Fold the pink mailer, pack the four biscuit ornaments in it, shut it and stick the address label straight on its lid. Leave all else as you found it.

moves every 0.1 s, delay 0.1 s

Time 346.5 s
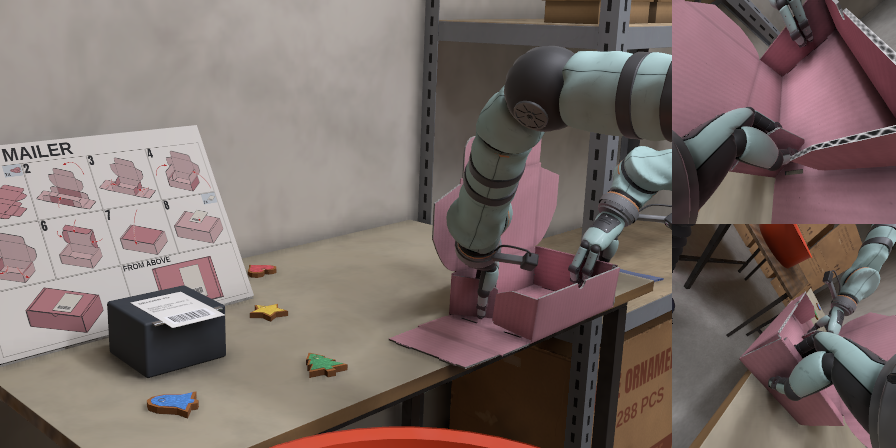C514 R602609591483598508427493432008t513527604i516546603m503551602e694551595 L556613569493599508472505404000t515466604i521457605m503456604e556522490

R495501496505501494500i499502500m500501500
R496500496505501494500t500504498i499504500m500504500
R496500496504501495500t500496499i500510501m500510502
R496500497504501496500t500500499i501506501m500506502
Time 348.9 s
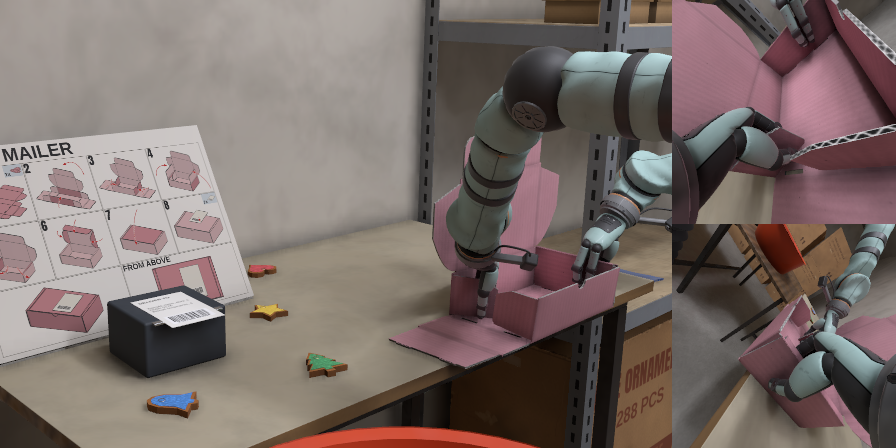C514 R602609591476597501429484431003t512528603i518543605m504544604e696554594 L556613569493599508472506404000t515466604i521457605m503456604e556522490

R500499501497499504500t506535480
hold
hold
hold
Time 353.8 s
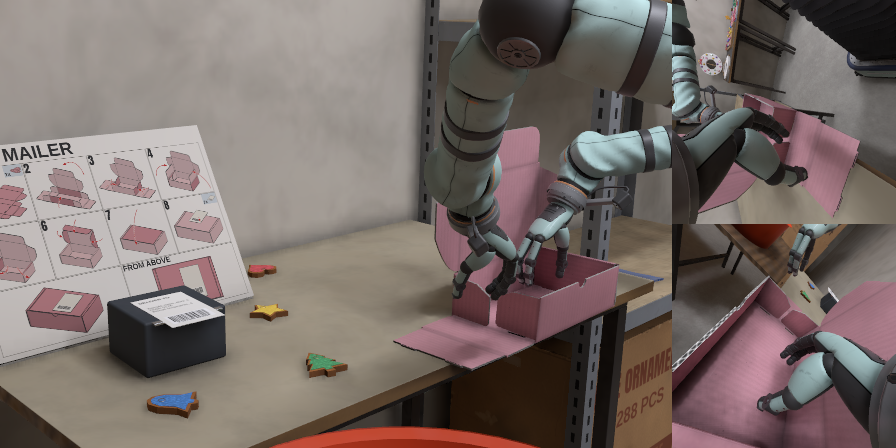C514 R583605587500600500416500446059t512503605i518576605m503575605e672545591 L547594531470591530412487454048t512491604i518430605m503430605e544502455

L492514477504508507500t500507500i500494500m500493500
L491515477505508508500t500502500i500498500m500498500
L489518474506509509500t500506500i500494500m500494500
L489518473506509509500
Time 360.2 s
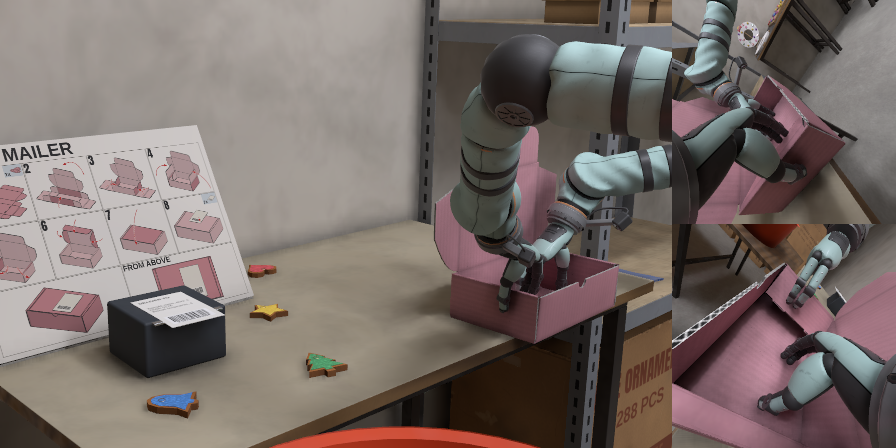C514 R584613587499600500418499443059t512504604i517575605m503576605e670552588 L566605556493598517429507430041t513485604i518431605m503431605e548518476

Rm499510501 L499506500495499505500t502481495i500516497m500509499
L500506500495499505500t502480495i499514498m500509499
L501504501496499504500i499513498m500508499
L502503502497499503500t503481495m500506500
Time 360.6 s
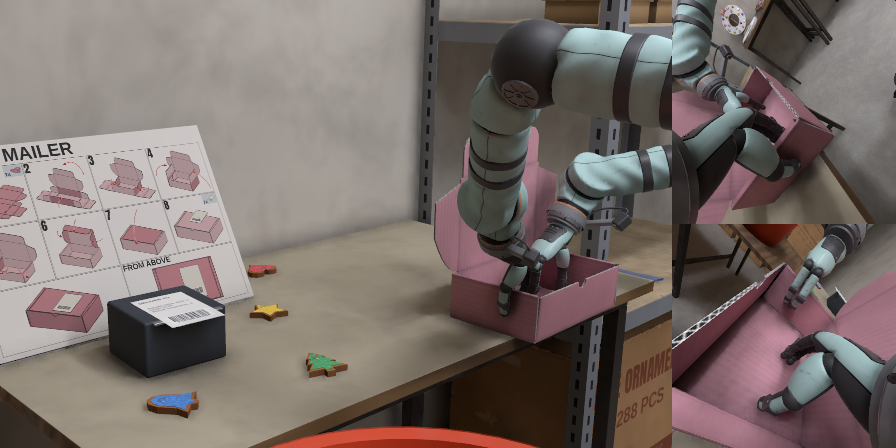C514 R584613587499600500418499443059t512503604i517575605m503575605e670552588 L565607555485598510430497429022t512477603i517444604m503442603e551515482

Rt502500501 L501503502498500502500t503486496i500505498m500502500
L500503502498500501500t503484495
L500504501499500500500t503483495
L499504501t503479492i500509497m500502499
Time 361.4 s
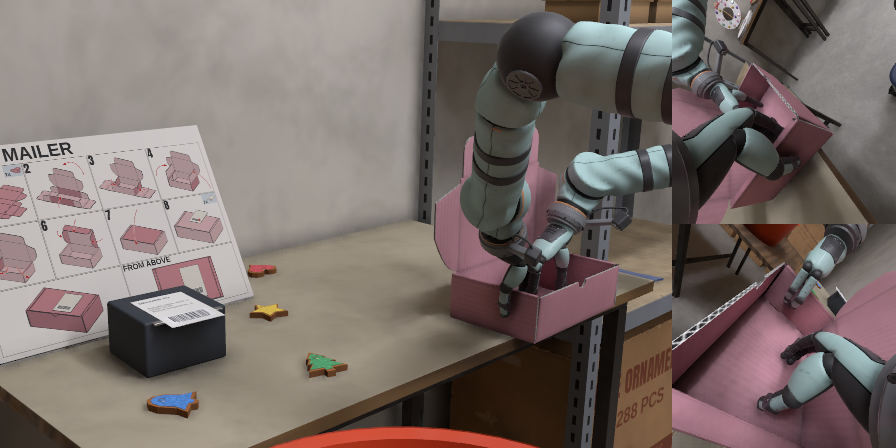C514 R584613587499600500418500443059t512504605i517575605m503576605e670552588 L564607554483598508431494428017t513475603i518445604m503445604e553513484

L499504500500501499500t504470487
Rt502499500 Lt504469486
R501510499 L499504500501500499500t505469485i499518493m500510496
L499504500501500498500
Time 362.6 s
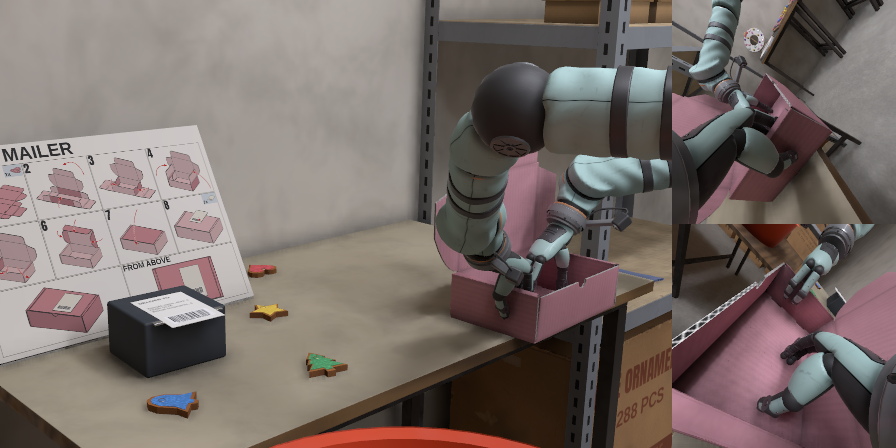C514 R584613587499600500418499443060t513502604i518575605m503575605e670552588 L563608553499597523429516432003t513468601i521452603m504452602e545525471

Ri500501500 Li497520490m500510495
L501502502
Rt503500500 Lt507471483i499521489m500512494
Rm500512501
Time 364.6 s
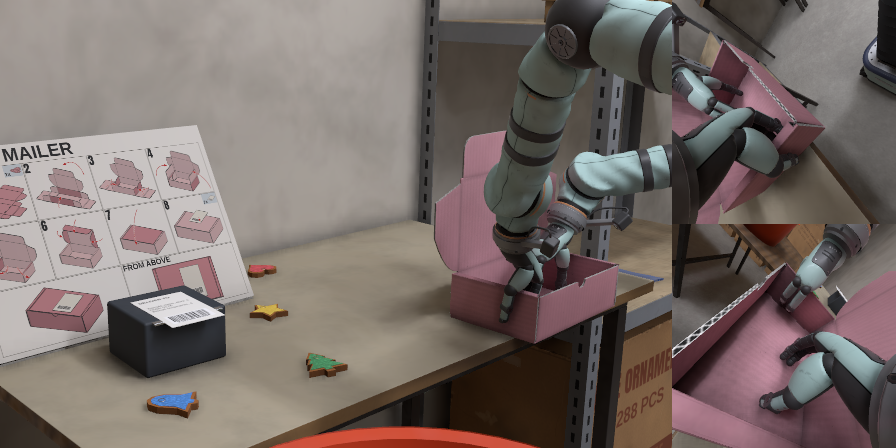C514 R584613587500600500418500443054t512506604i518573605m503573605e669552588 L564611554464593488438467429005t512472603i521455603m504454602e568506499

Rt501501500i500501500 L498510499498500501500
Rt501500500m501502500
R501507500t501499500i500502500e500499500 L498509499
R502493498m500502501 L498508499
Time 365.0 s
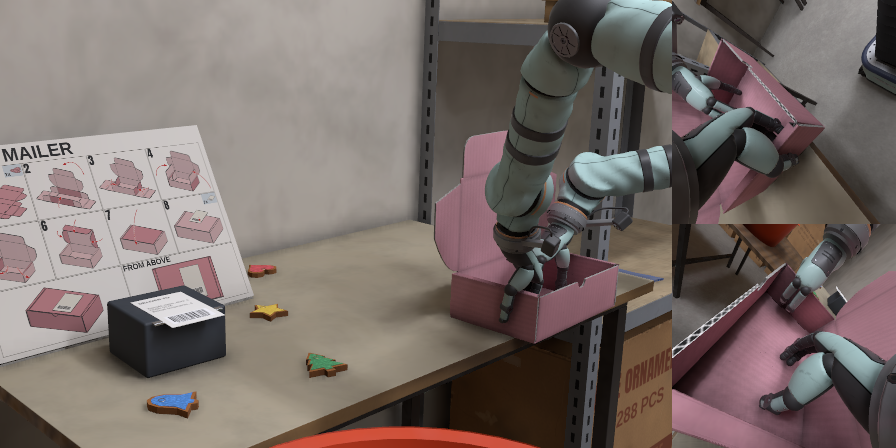C514 R584613587500600500418500443055t511506604i517572605m503574604e670552588 L564611554464593487438466429005t512472603i521454603m504453602e569506500

R504476496m500501501 L499506499499500501500
R506459496 L499505499
R507453496i500499500m500499500
R507457497500506502500m500498500 L500505500
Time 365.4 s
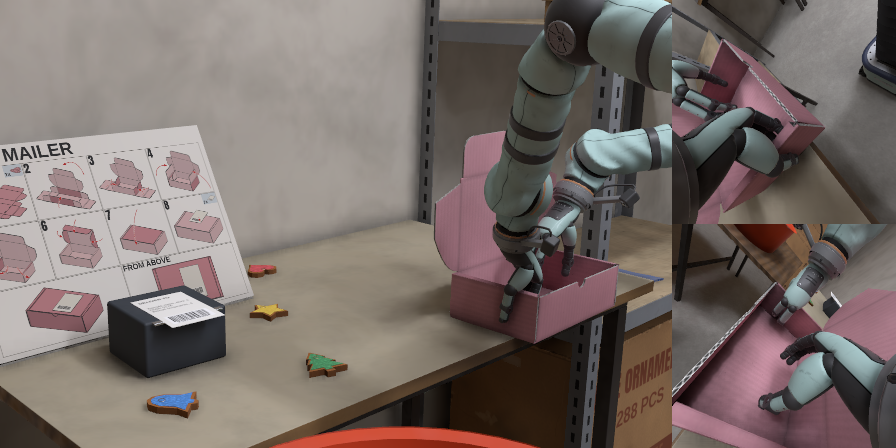C514 R586601586500600501418500443057t512505604i517574605m503575605e674545592 L564610554465593488438467429005t512471603i521454603m504453602e569505500

R505465497500512504500t500501500i500498500m500497500e519475511
R504470498499515504500t501505500i500497500m500499500
R503473498499516505500t500502500i500498500m500498500
R502474498500517505500t500506500i500496500m500498500
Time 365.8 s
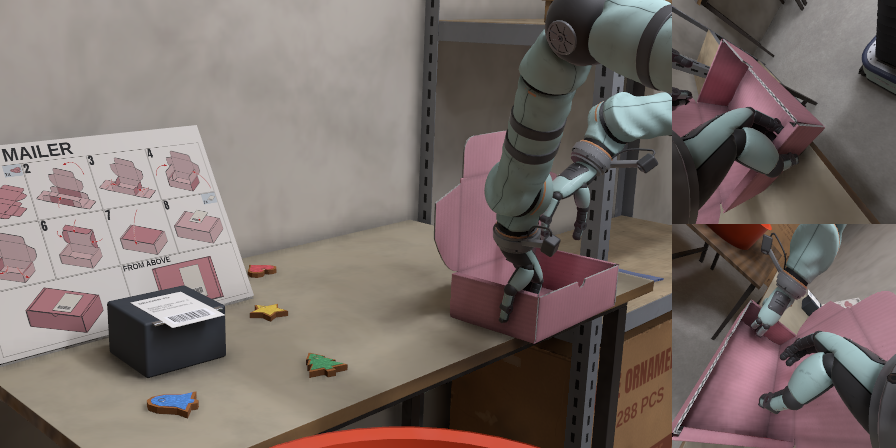C514 R588586585494600501409495459052t513507604i517572605m503573605e682534597 L564610554464593488438467429005t512471603i521454603m504453602e569505500

R502474498500517505500t500501500i500499500
R501475498500517505500
R500475498500517505500m500499500
R500475498500517505500m500499500
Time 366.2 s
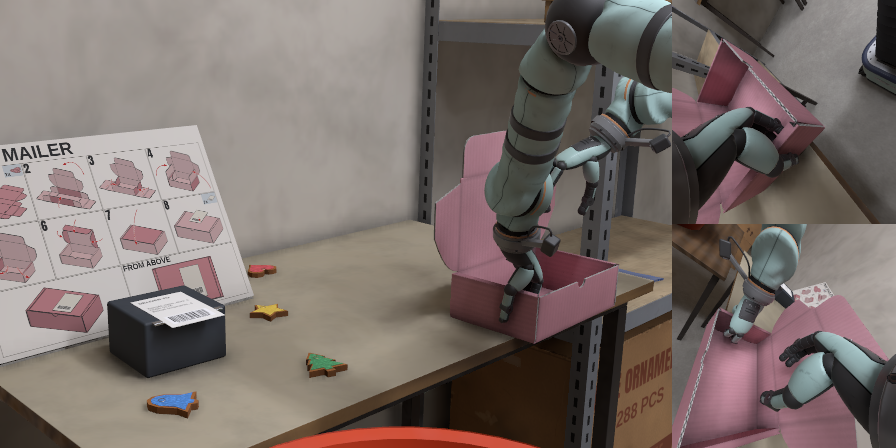C514 R589576584488599504402489481049t513509604i517570605m503571605e688524599 L564610554464593488438467429005t512471603i521454603m504453602e569505500

R500475498500518505500t500501500i500499500m500498500
R499474498500518505500t500505500i500497500
R498475498500517505500t500501500i500498500m500498500
R497474498500517505500t500506500i500496500m500498500
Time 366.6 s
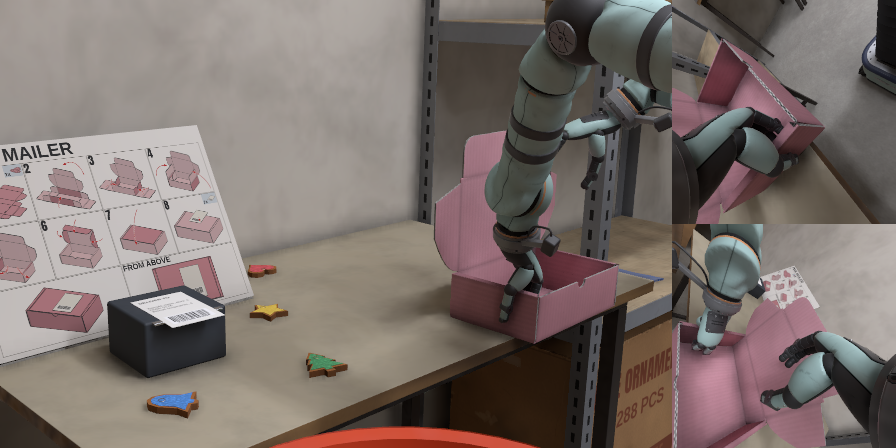C514 R588563583481598510403480511045t513511604i517569605m504569605e690518599 L564610554464593488438467429005t512471603i521454603m504453602e569505500

R497474498500518505500t500500501i501500500m500499500
R497475499500518505500t500499500i501500500m500499500
R496476500501517505500t500499500i501500500
R492477502501517505500i500499500m500498500
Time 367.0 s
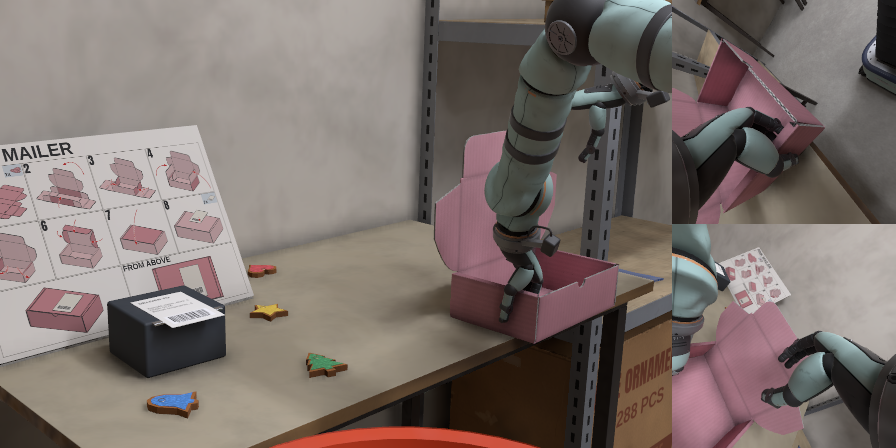C514 R587552583476596516411472536043t513512605i518567605m504568605e687513598 L564610554464593488438467429005t512471603i521454603m504453602e569505500

R489478504501517505500t500501500i500498500m500498500
R486483508501517505500t500505500i499497500
R482489512500517505500t500502500m500498500
R474494518500513504500t500506499i500496499m500497499
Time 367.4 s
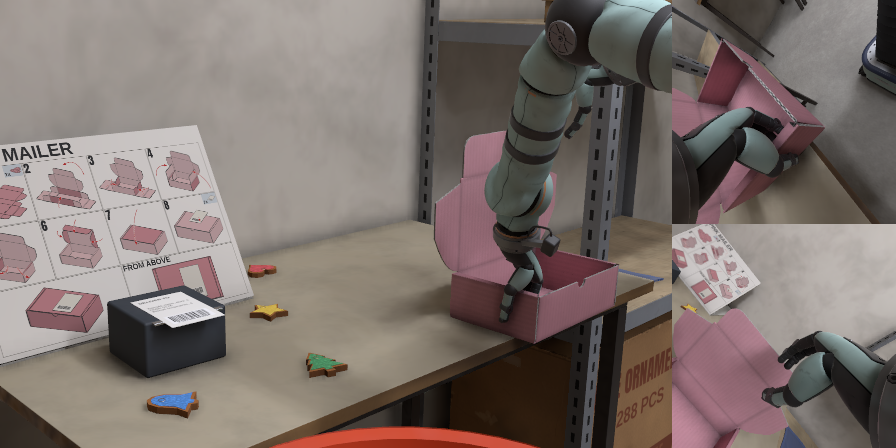C514 R582543586474594523426465558039t513514605i518565605m504566605e679509595 L564610554464593488438467429005t512471603i521454603m504453602e569505500

R469498522501508503500t500500499i500499500m500498500
R480500516501504501500t500499500e484503494
R494501506e494498497
Re500500500
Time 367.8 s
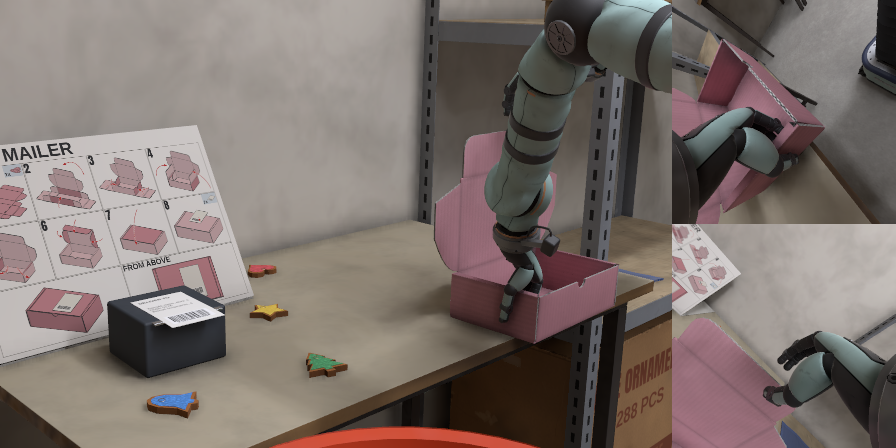C514 R572542593474593526434463565036t513515604i518564605m504564605e670510592 L564610554464593488438467429005t512471603i521454603m504453602e569505500

R500500500500500501500
R500500500
hold
R500501501t500502500i500498500m500498500
R498510503501499501500t500506499i500496499m500498499
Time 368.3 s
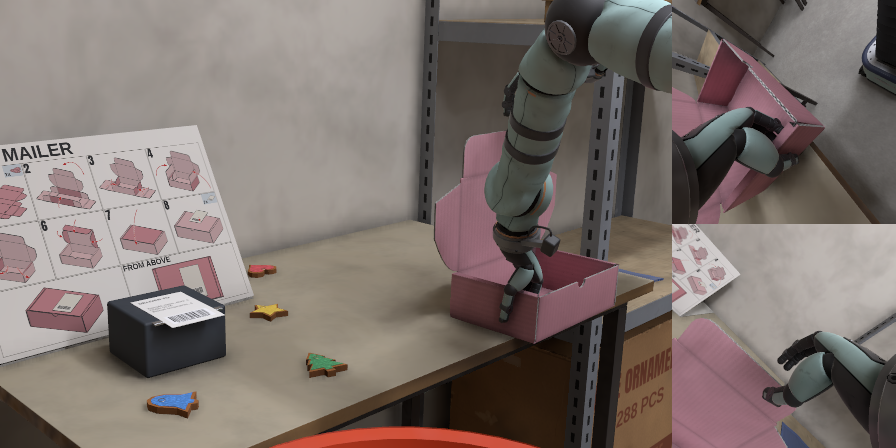C514 R572543593473593526434463565037t513514604i518564605m504564605e670510592 L564610554464593488438467429005t512471603i521454603m504453602e569505500

R495519506502499502500t500502500i500498500m500498500
R494522507502499502500t500506500i500497500m500498500
R496521506502499502500t501516496i500490498m500494498
R498513503t500503500i500498500m500498500
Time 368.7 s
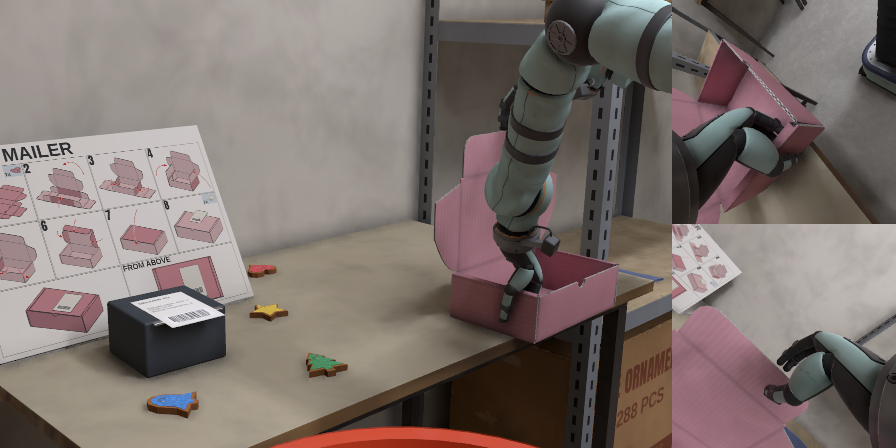C514 R570549595471592528434460564030t513518604i518561605m504561605e669515592 L564610554464593488438467429005t512471603i521454603m504453602e569505500

R499504501t500495501i500502501m500500501
Rm500502501
Rt500500501i500499500m500498500
Rt500505500i500495500m500495500
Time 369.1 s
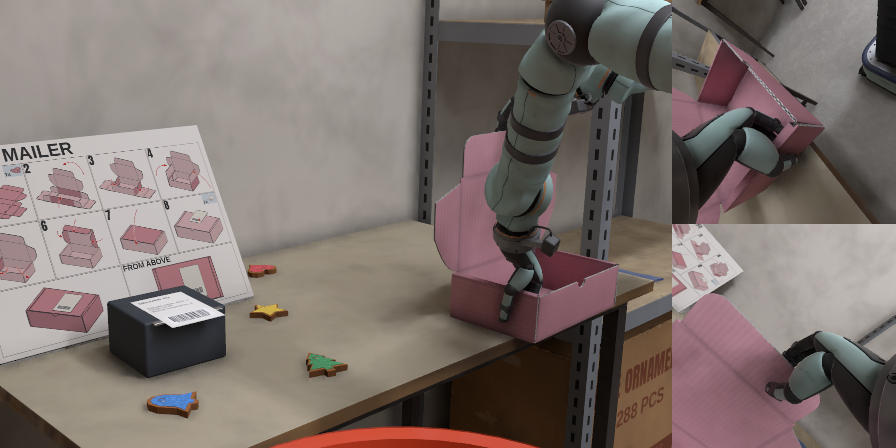C514 R570553596470591529435458563026t513520604i518559605m504560605e669517593 L564610554464593488438467429005t512471603i521454603m504453602e569505500

Rt500506500i500495500
Rt500505500i500495500m500495500
Rt500505500i500495500m500495500
Rt500504500i500495500m500495500
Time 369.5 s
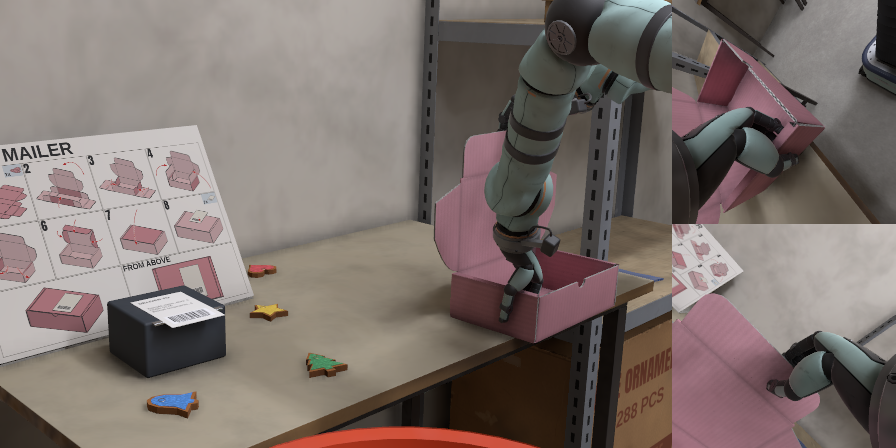C514 R570553596470591529435458563016t513525605i518554605m504554605e669517593 L564610554464593488438467429005t512471603i521454603m504453602e569505500

Rt500505500i500495500m500495500
Rt500505500i500494500m500495500
Rt500505500i500494500m500495500
Rt500505500i500494500m500495500
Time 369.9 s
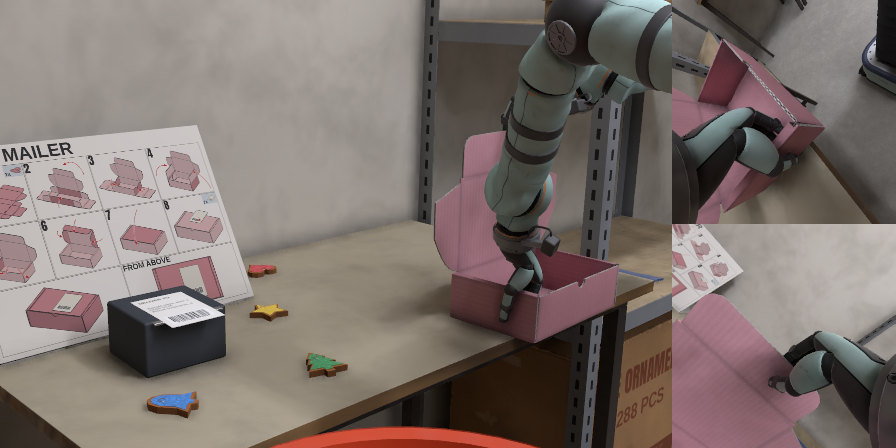C514 R570553596470591529435458563005t513531605i518548606m504548605e669517593 L564610554464593488438467429005t512471603i521454603m504453602e569505500

Rt500502499i500497499m500499499
Rt502518492i499488494m500496497
Rt504533482i498479488m500491494
Rt506540472i498475484m501487492
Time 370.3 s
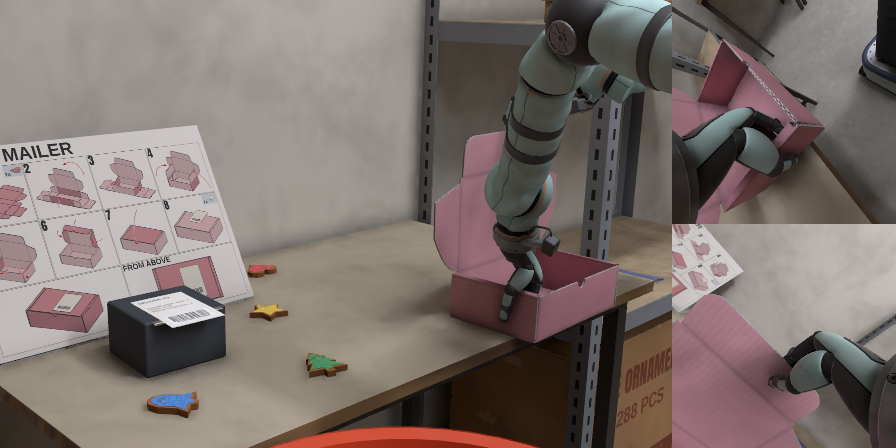C514 R570553596470591529435458563000t513532605i518544605m504545605e669517593 L564610554464593488438467429005t512471603i521454603m504453602e569505500

R500499500502500501500t506538474
R502500499506500506500
R504501497511500512500i498474484
R505502496513500514500t506536475e505515503 L500505499
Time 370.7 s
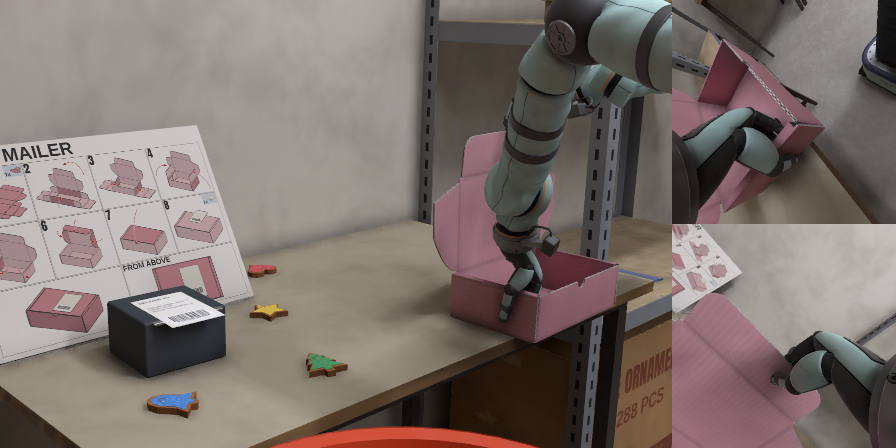C514 R570553596467589532436454561000t513535604i517544605m502544604e670518593 L564610554464593488438467429005t512471603i521454603m504453602e569505500

R505503496513500514500
R504504497514500514500
R503506497514500514500
R502509499514500514500
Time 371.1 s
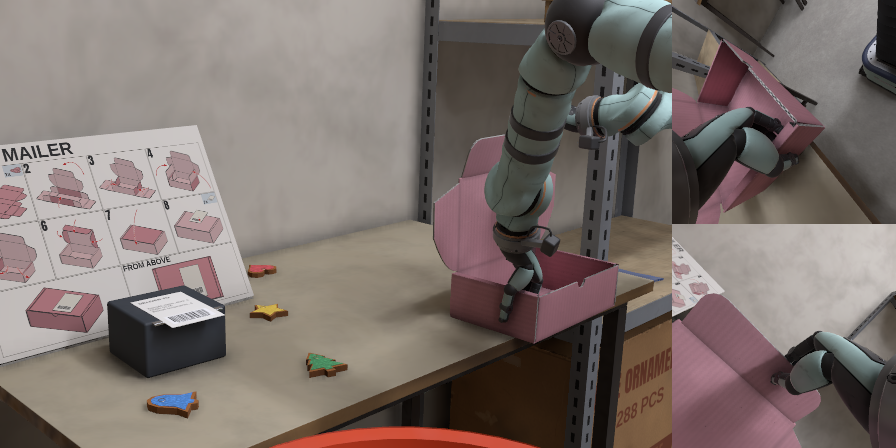C514 R571554594450572548448431550000t513534604i517544605m502544604e672526594 L564610554464593488438467429005t512471603i521454603m504453602e569505500

R501512500514500514500e498524497
R499515502514500514500e495524495
R498518503513500514500e494526493
R496522505512500513500t506535477i498473483m502486492
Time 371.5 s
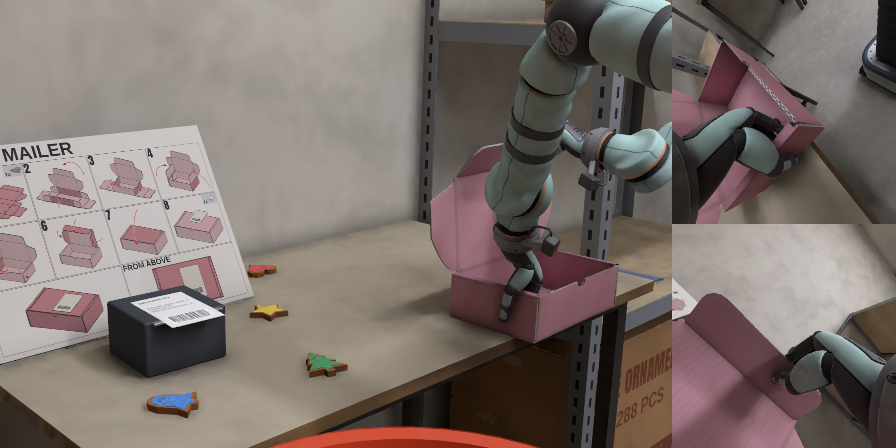C514 R572556594437548561465413534000t513536603i518544605m502545604e671536593 L564610554464593488438467429005t512471603i521454603m504453602e569505500

R493526508511500511500
R491527509508500508500
R491525509506500506500
R490523509505500505500
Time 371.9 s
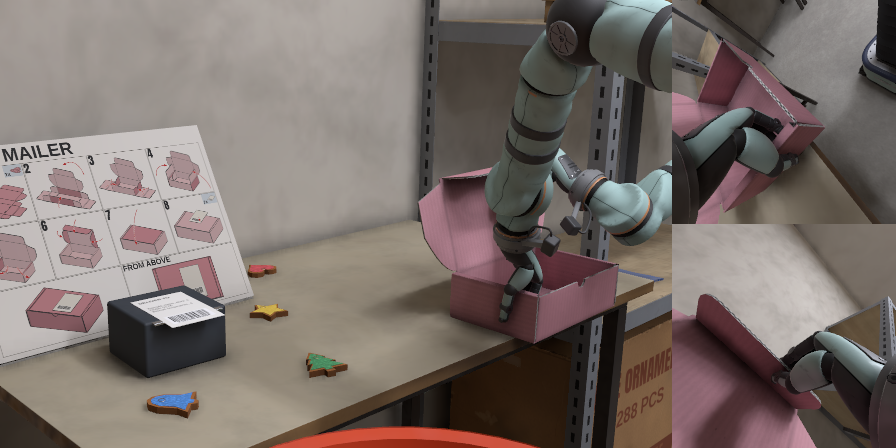C514 R569564597430526567482403518000t513535604i518544605m505545604e668547589 L564610554464593488438467429005t512471603i521454603m504453602e569505500

R491522508504500503500
R495516504t506536475m499486493
hold
hold
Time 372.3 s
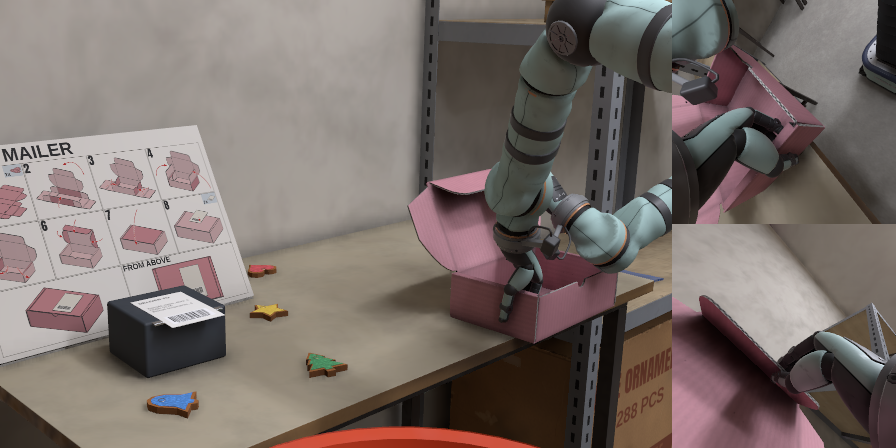C514 R566569600429515569489401510000t514536603i518546605m505547605e664553584 L564610554464593488438467429005t512471603i521454603m504453602e569505500

hold
R505500495494500494500t502520490i499485493m500492496e506490508
R511491490490500490500t501500500i500499500m500499500e513481515
R512487488489500489500t500499500i500501500m500501500e515481515
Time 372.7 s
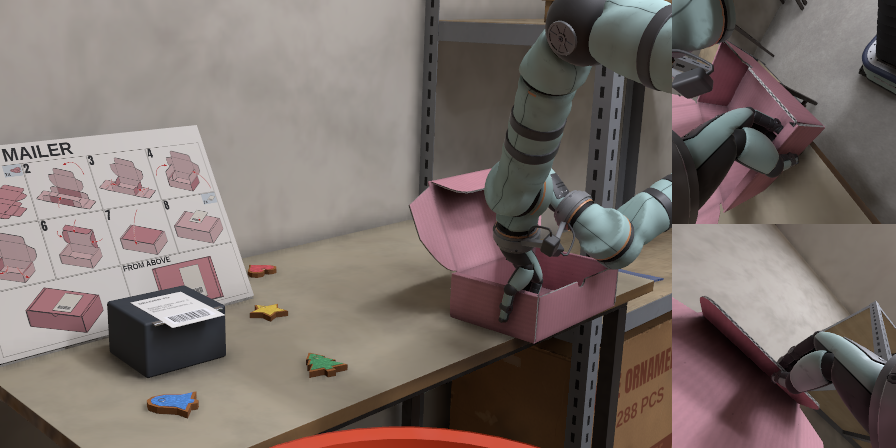C514 R567568599430521568485402514000t513536603i518547606m504548605e664551585 L564610554464593488438467429005t512471603i521454603m504453602e569505500

R510486489490500490500i499499500e512483512
R508488492492500491500t500500499i500499499
R505490494493500492500i500499499
R504492496494500493500t500493500i500505499m500506500
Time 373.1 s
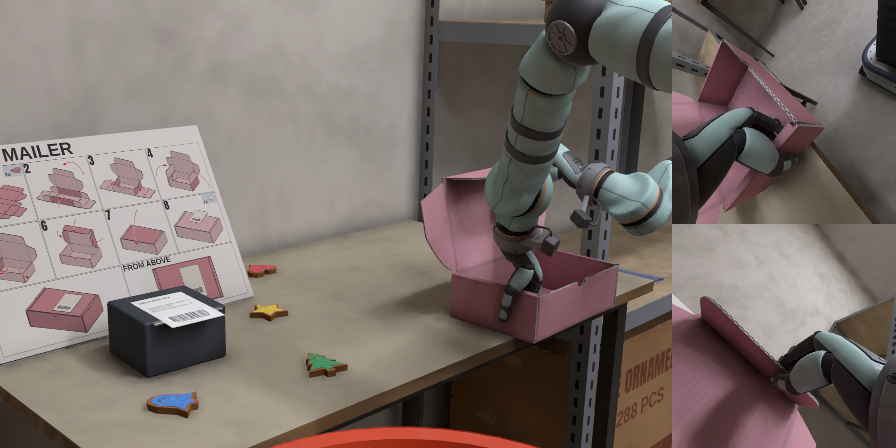C514 R572563594433539564472408527002t513534603i518549606m504549605e670544591 L564610554464593488438467429005t512471603i521454603m504453602e569505500

R505492496494500493500i500504499m500505500
R505491495494500494500t499489501i500509499m500509500
R506489494494500494500t499495501i500505499m499503500
R509485490494500493500t500492501i500507500m499507500e505486504
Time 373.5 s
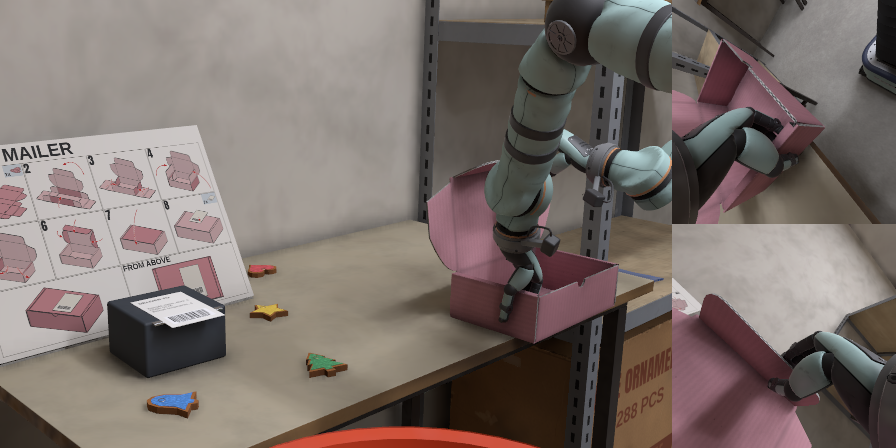C514 R574560592438551560463414535018t513526604i518556605m504556605e673540593 L564610554464593488438467429005t512471603i521454603m504453602e569505500

R513481487493500493500t500496501i500502501m499503500e506484505
R516479487493500493500t500492500i500506501m500507500e509485505
R521481488493499492500t500497500i500501500m500501500e513485506 L500504499
R531484492491497490500t500494500i500504500m500503500e525480509 L500503500
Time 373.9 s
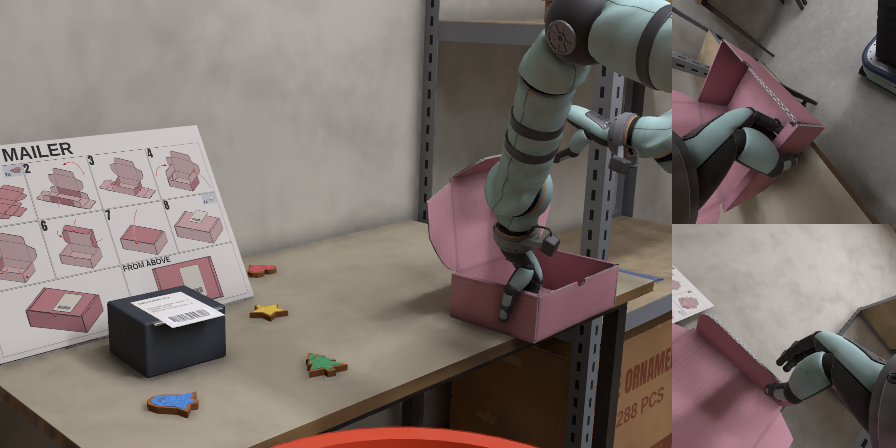C514 R581552586444563553454422543030t513519605i518561606m503562605e676534595 L564610554464593488438467429005t512471603i521454603m504453602e569505500

R541488497490496488500t500498500i500501500m500501500e539475511 L500501500500500500500
R544490502489495487500t500496500i500504500m500503500 L500500501
R539492508489494487500t500499500i500501500m500501500 L499499503
R525500524490492488500 L496499507499501501500
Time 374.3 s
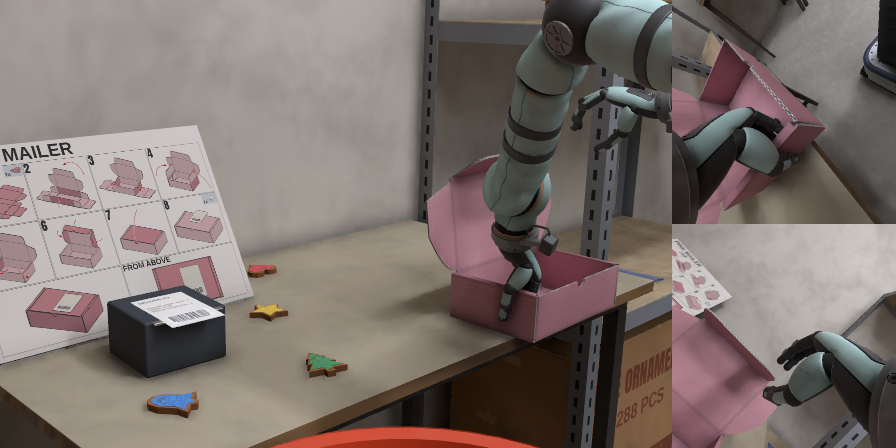C514 R598548585453579539438439550037t512515605i518564605m503564605e692523599 L563610555465593488438468429005t513471603i521454603m504452603e568504499

R512508541490491489500t500502500 L492499511499502501500
R506512549491490490500t500501500i500499500m500498500 L490499513t503479490i496510495m499505498
R505512550491490490500t500502500i500497500m500497500 L489500514500501501500
R505511550491490490500t501506499i500496499m500498499 L489499514500502501500t504476488i496512494m500507497e497519502
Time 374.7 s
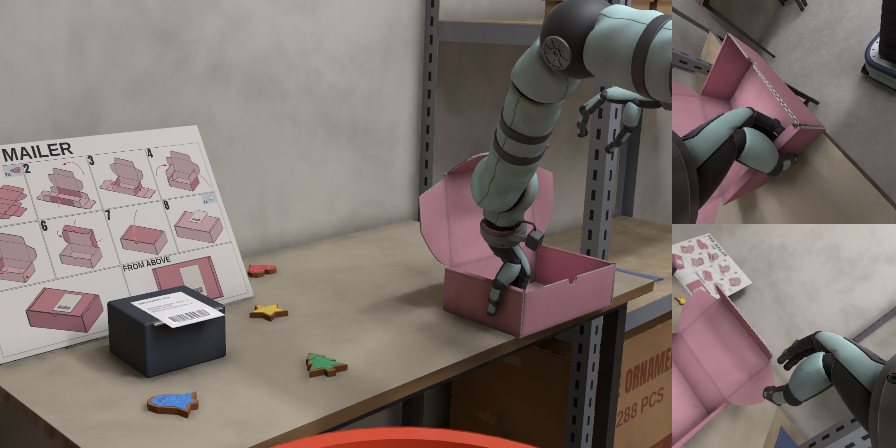C514 R604552600462590523424456548036t512516605i518564605m503564605e710516599 L560610559465593488437467430006t512470603i521454603m504451603e568508500

R505511550491490491500t500502500i500498500m500498500 L489499513t505473486i497514493m500508496e496521501
R504511550492490491500t500506499i500497499m500498499 L488499512500501501500e498521502
R504509546493491492500t501512497i499492499m500495499 L490499511500501501500i501515493e499521502
R502504527496494496500t500502500i500499500m500499500 L494499506m501508497e501513502
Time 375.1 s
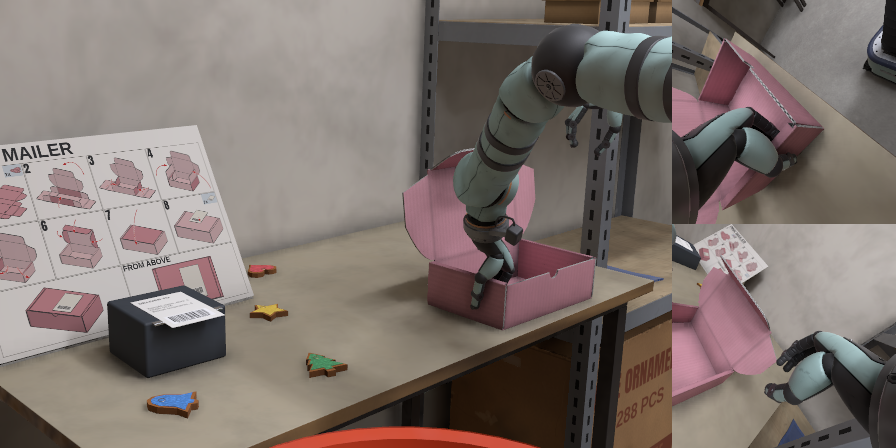C514 R606558624475597503411476539026t513521604i518559605m503560605e710512598 L555610567465593489434467432005t510470603i514453603m503451603e567516500

R501501507t500495501i500502501 L498499501500500501500
hold
Lt504476489i500513494m500507497
Ri500501500 Lt503483493i500508497m500505498
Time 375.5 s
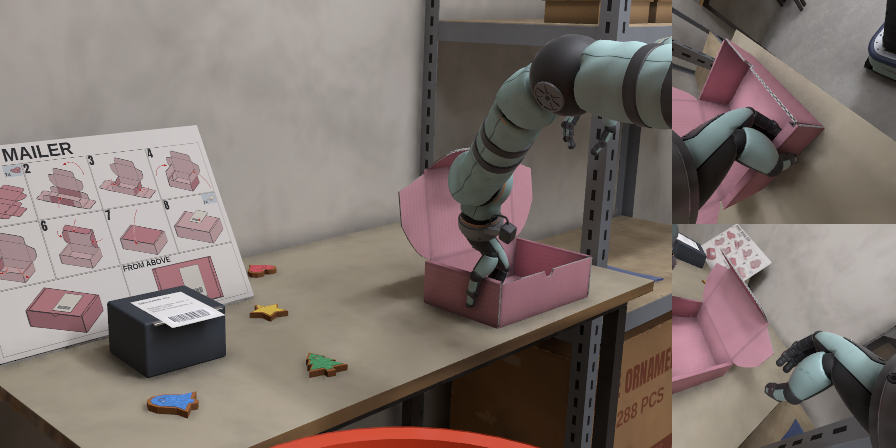C514 R607559629477597500409479536027t513520604i518559605m503560605e708513599 L554610568464593490434467432005t512470603i517453603m504451603e566519501

hold
R499499498 L499500498t502482493
R498499498 L498500498
R499499498 Lt502479491i499511496
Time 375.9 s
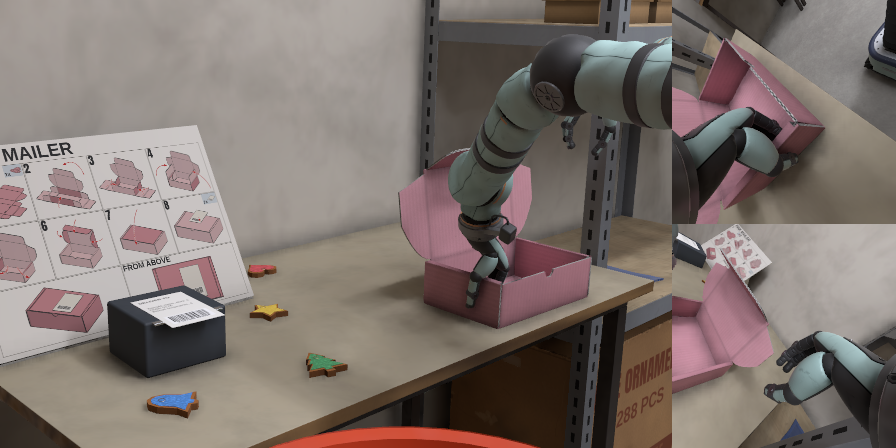C514 R607559629477597500409479536029t513519604i518560605m503560605e708513599 L554610568464593490434467432006t512471603i518453603m503451603e566519501

Lt502476489i499512495m501507497
Lt503473487i499514493m501508496
hold
R503499490 L500500497
R511499475 Li495512494
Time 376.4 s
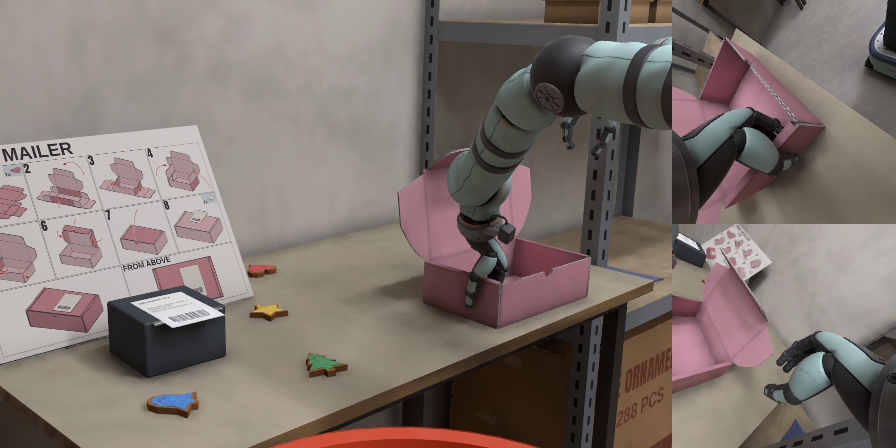C514 R607560629477597500409479536029t513518604i518560605m503560605e708513599 L553610568464593490434467432005t513470603i522453603m504452603e566519501

R517498464 Lt501478490i495508497m499506498
R519497460 L500499497t500482492i496507497m499505498
R515498467 L500498498t501490497i500504499m500503499
R507499483499499499500 Lt501499500i501501500m501501500
